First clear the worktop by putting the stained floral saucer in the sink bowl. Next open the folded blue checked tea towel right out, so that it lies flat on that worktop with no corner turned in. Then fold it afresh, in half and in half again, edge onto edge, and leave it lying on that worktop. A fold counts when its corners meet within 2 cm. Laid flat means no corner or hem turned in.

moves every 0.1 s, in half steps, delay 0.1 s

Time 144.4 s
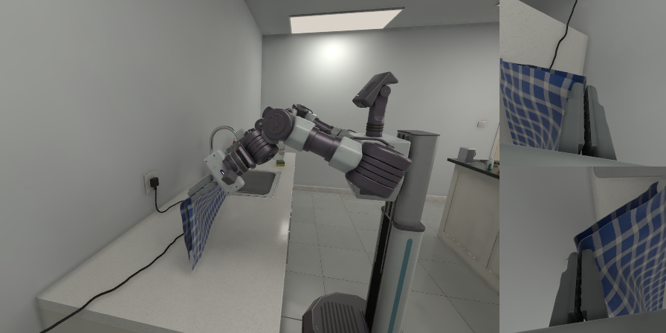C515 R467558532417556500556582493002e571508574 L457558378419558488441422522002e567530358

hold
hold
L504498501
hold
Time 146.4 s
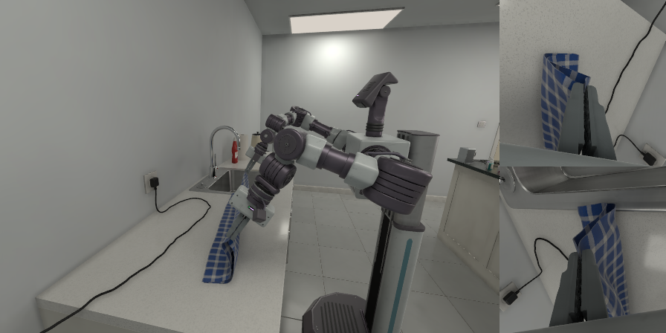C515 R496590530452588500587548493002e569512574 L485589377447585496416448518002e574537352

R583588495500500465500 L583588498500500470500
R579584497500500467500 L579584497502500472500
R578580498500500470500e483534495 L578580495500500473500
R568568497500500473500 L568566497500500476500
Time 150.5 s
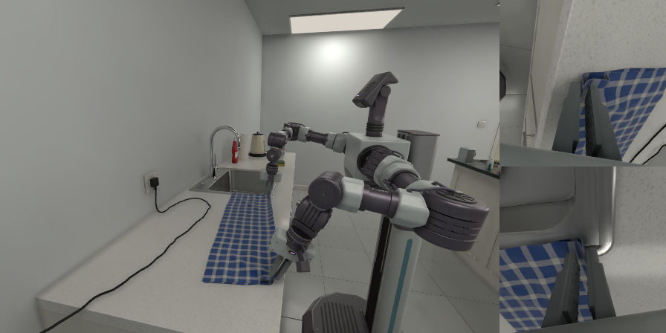C515 R525618528489599500599511493015e563533577 L515617376460591509410459515012e597551343

R503492503e501482496 L501490501500500500533
R503486503e501472490 L501486501
R501472499500498500500e504458490 L499474504
R503456494500496500500e507450487 L495458506499502501500
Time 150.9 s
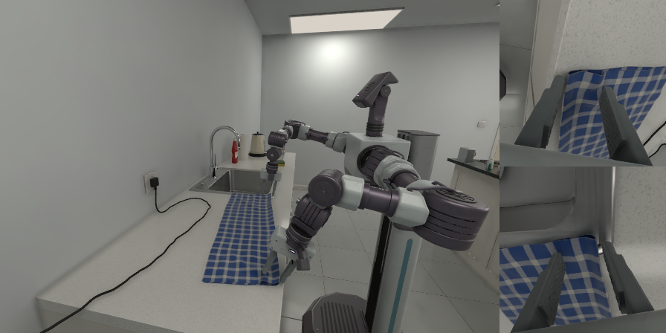C515 R525617528489599500599511493050e564530576 L515615376461591509410460515048e596550343

R499446483500488503500e503456481 L484448518497508500500
R496450461502476507500 L475452536493516499500
R492462435503460508500 L461462557487526499500
R487474417505448513500 L452474570483534498500e412452536
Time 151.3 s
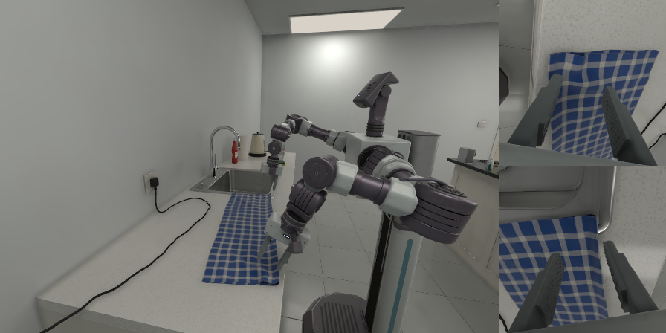C515 R525607522486599499599514505050e564522573 L511606380461592509411460523050e591548345

R486482406506442514500 L448482577480538498500
R487484401505440515500 L447480581482538499500
R490484401505438515500 L448484586482540499500e411440562
R490486404506440514500 L450486587483542498500e414436570
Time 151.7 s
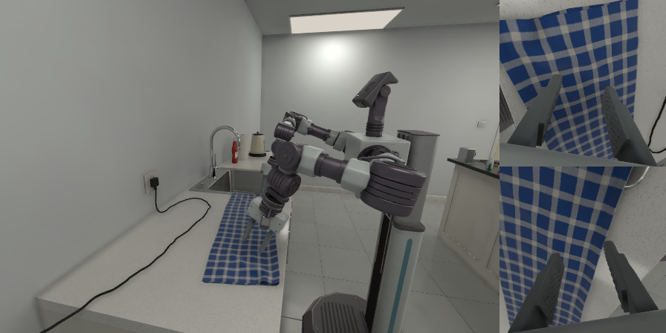C515 R522604503478597496588522543050e560518561 L500603395465593507420466550050e573538353

R490492407510440512500 L450490590481546497500e416438580
R491500413515442511500 L455502597484548494500
R492510417517442511500 L456510604486552492500
R491512418519442509500 L456512609486554492500
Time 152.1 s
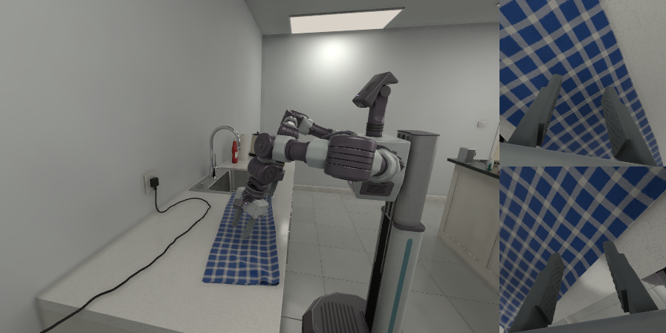C515 R519603485473596494561522576050e557516546 L489603413470595506439477576050e556527367

R491512418519442509500 L456512609484556491500
R492510420519442509500e502496407 L458512608484554491500
R494510421520442510500 L458512608486554492500
R492510420520442510500 L458512605484554494500
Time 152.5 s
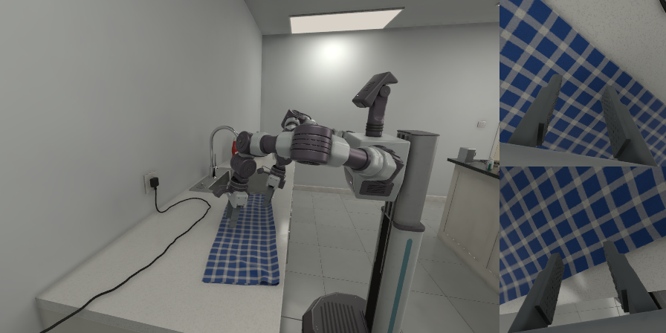C515 R517606468469595495524513596050e556516528 L480606435479598505471489595050e541523389

R494510424517446511500 L460512597484552494500
R495508438514456508500 L467508581488542495500
R498506458510468507500e504516457 L477504558493530496500
R501502479 L490500529
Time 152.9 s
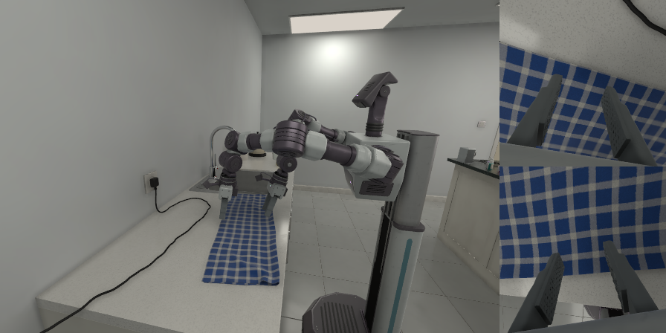C515 R515608454466594495490501599050e558516512 L472608453486599502503499600050e532523415

hold
R501496501500500500500
hold
hold
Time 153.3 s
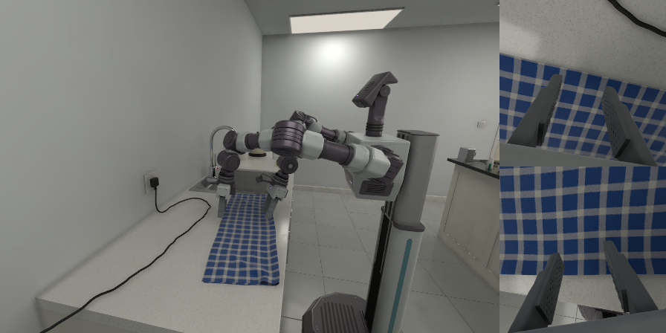C515 R515608452465594495485500599050e559517509 L471608455486599501507499600050e531523421

hold
hold
R503512500499502501500e492522500 L506512505
R504526498e486540501 L507528507
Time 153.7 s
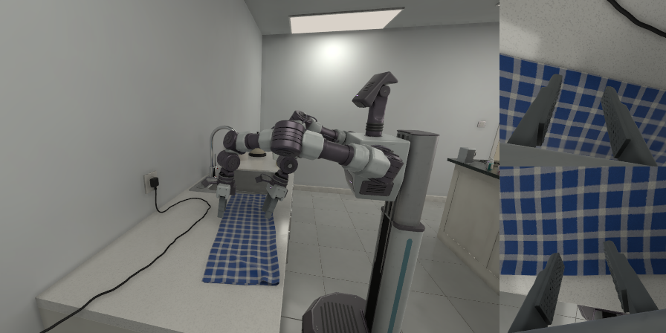C515 R515608453465594495485500599050e559517509 L471608455486599502506499600050e531523421

R504540498499504504500e486546498 L507542510497500500500
R501544501499506504500 L507546510
R503540500 L507542510
R503530500e491536498 L506532505
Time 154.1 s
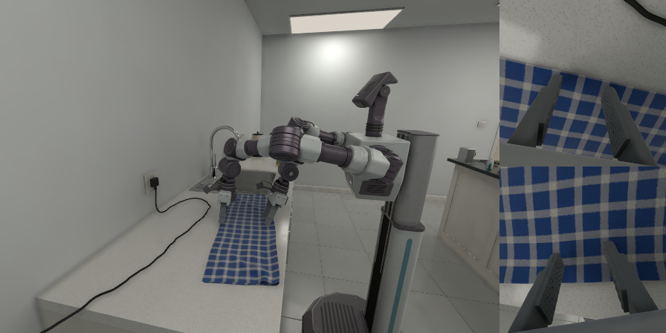C515 R515616452463593495489500599050e556524509 L472617456486599500506501600050e529527422

R504522498e491536498 L506522503
R503516500 L504514501
R503508503
R503508503500500500500 L503510500
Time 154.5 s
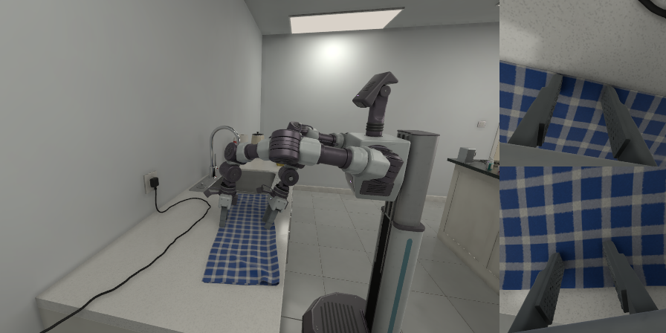C515 R515620452462593495489501599049e555530508 L472620457485599501506500600049e529530422

hold
hold
R500516503501500499490 L503518500499500499490
R499524501500500497490e494528500 L501526499499500499490
R497526500500500497490e494530500 L501528499499502499490
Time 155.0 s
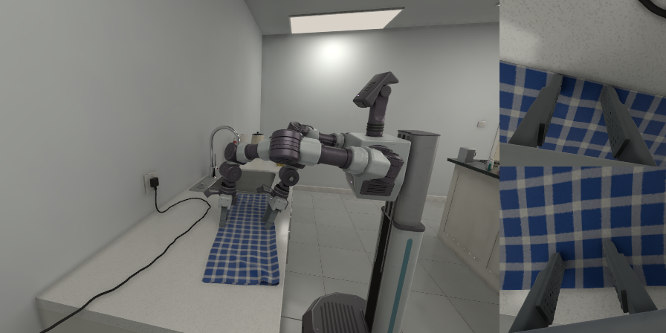C515 R515620452462592496489500599047e555530508 L472620457485599501506500600046e529531422

R496524502500500497490e494528503 L500528497499502499490
R497524500501500499490 L500526497499500499490
R500522500501500499490 L501526496499500499490
R500520500500500497490 L501524496499500499490
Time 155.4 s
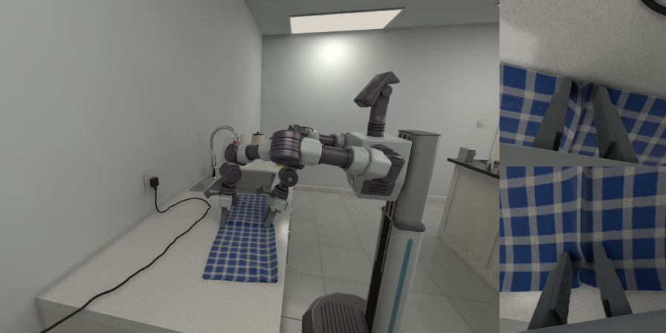C515 R515621452462592495489500599027e554533508 L472621457485599501507500600028e528532423

R501518501500500497490 L501522496499500499490
R501516501500500497492 L501520499499500499492
R501516501501498499494 L501518499500500500494
hold
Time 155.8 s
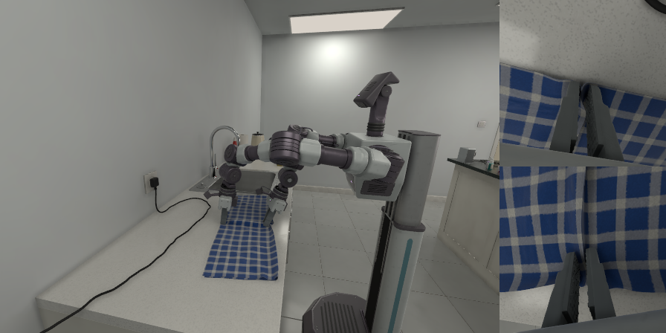C515 R515621452462592495490501599008e554533508 L472622457486599501507500600009e528532423

L503516500500500500500
hold
hold
hold
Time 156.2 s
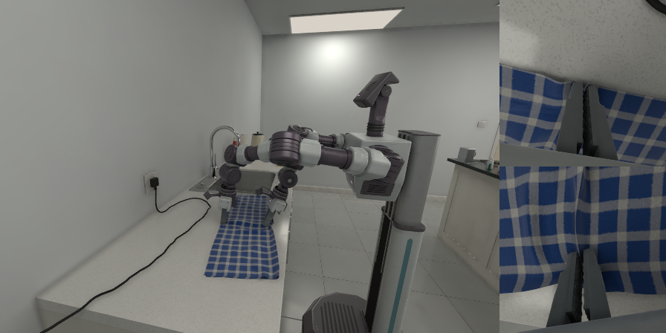C515 R514622452462592495489500599005e554533508 L472622457486599501507500600004e528532422

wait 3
R503500503499500499500 L503502500500500500500
R503488503 L501488499501500501500
R501470501 L501470499502500504500
R504454498499500501500 L503452500503500506495e509468484
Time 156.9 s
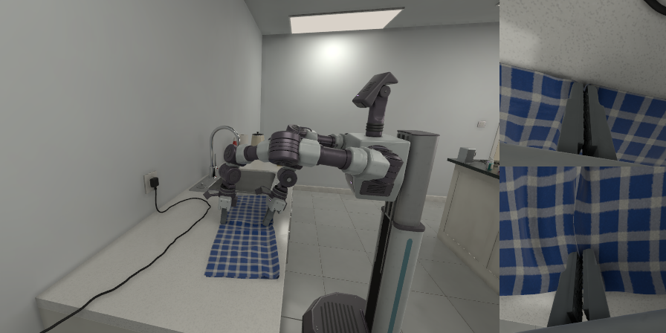C515 R514621452463593495489501599004e554533509 L471621457486599501507500600003e529532422

R507450498 L506448500503500506500
R506460500497500500500 L506458500503500506500
R501478501 L504478501
hold
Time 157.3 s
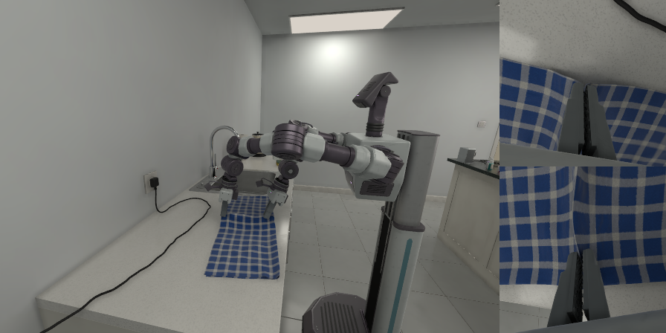C515 R515612451462592494489502599004e555527510 L472613456482598503507498600002e530525418

R501500501
hold
hold
L504496501
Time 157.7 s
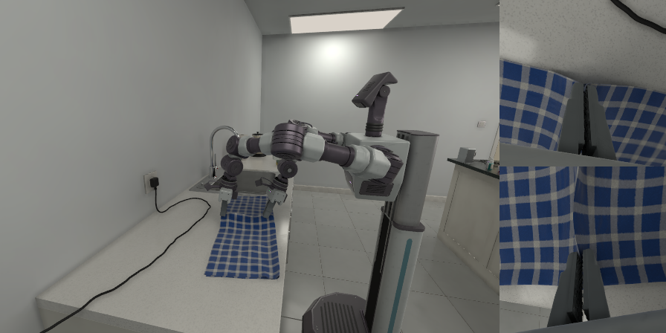C515 R514612451463593494489503599004e555527511 L472613456482598503507498600002e531525418

hold
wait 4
L504500501
hold
hold
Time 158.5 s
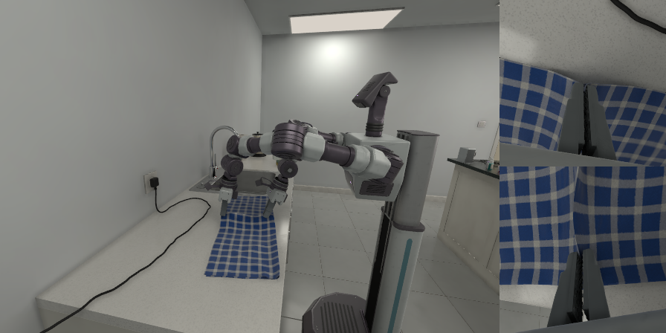C515 R514612451462592494489503599004e555527511 L472612456482598503507498600002e531525417

hold
L503498500500500500540
L504498501500500500540
L504496501500500500540
L503496503500500500540
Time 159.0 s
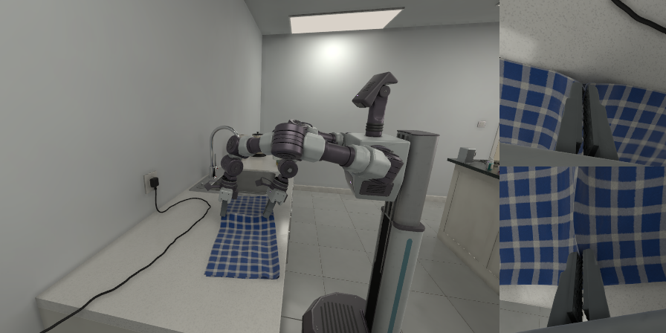C515 R514612451462592494489503599004e555527511 L472613456482598503507498600008e531525417

L501498501500500500540
hold
hold
L504498501
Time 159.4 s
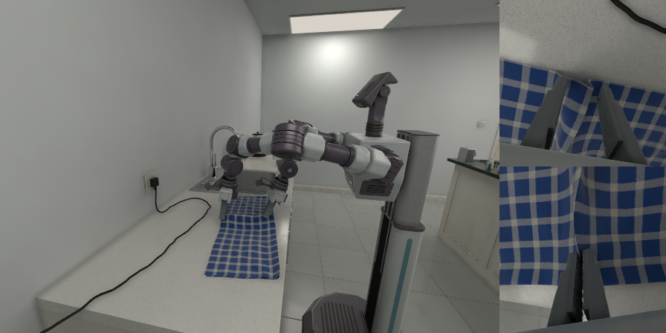C515 R514612451462592494489503599004e555527511 L472613456482598503507498600042e531525418

hold
hold
hold
L503496500
L501492501
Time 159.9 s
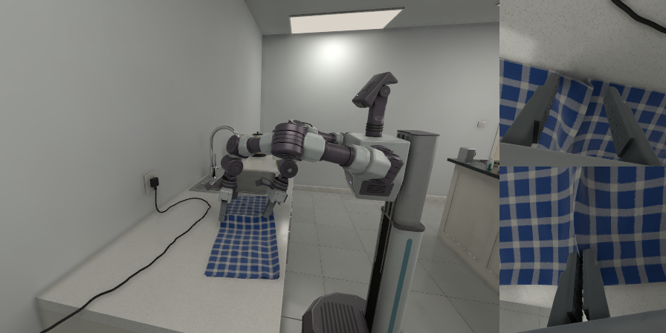C515 R514612451462592494489503599004e555527511 L472613456482598503507498600056e531525417

L499488501
L492480503499502499500
L483470504496502496500
L479464505497502494500
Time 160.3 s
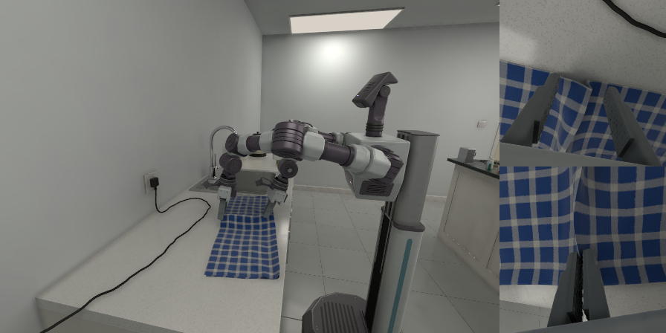C515 R514612451462592494489503599004e555527511 L470610456483598503508498600056e531524419

L482466508497502494500
L487476505
hold
L501496499
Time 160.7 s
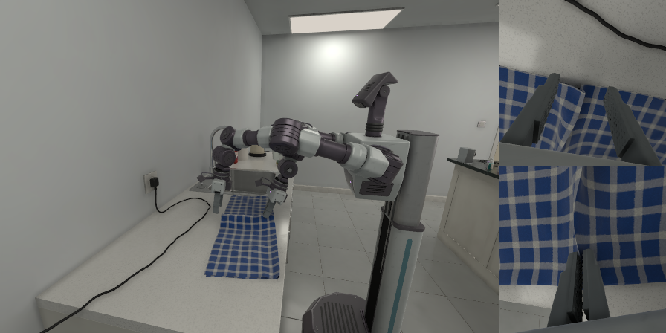C515 R514612451463592493489503599004e555527511 L466604458486599501509500600056e530522429

L504498498
hold
L506498503500500500514
L514504502
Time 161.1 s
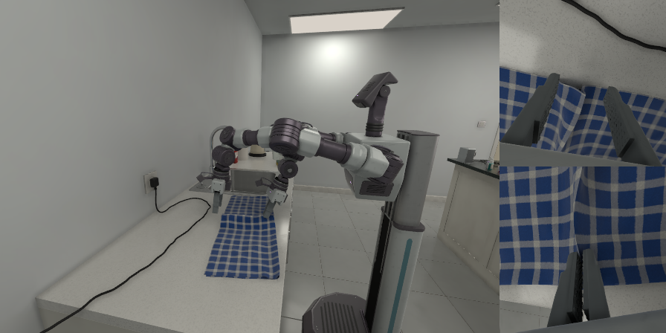C515 R514612451462592494489503599004e555527510 L466604457486599501509500600056e530522429

L530512500
L541524497
L545534498
L535544500499500499500
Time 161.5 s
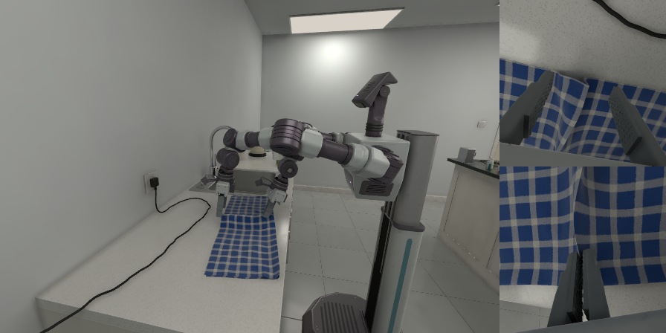C515 R514612451462592493489503599004e555527511 L471608457486599501509500600070e531522424

L523550502
L511546502
L507534501
L504516501
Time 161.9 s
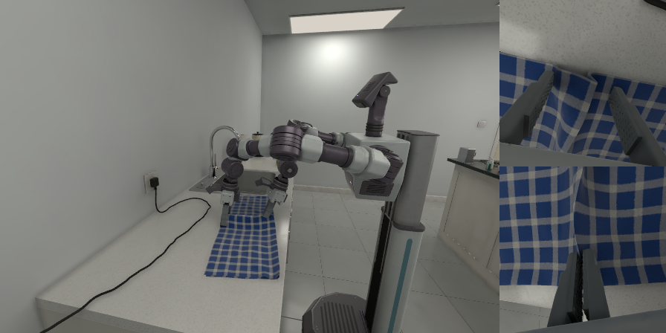C515 R514612451463592493489503599004e555527511 L475617457487599501508500600070e530527420

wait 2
L504498501
hold
L503500500500500500460
L503502500500500500460
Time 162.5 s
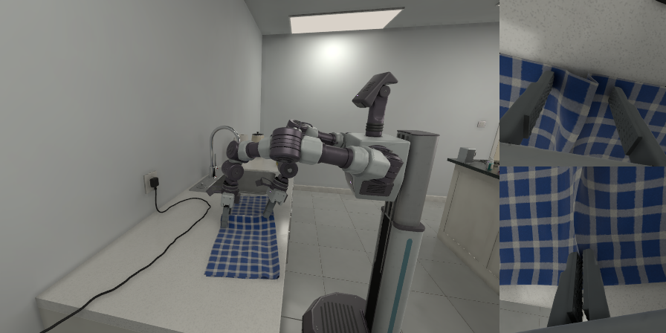C515 R514612451462592494489503599004e555527511 L475619457487599501509500600070e529528420

L503504500499498501460
L501504501499500501460
L503504503500500500460
L503504503500500500490
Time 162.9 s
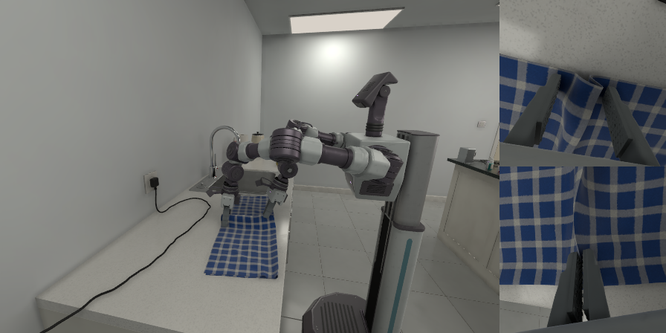C515 R514612451462592494489503599004e555527511 L475620457486599500508501600048e529529420

L501506501500500500490
L501504501500500500490
L503504500500500500490
L503502500500500500490
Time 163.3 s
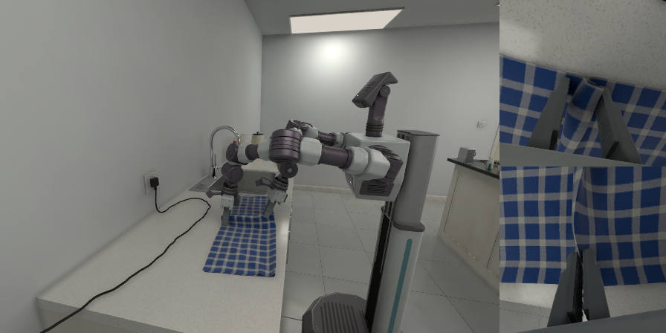C515 R514612451462592494489503599004e555527511 L474621457486599501508501600032e529530420

L503500500500500500490
L504500501500500500490
L503500503500500500492
L501498501499500501493
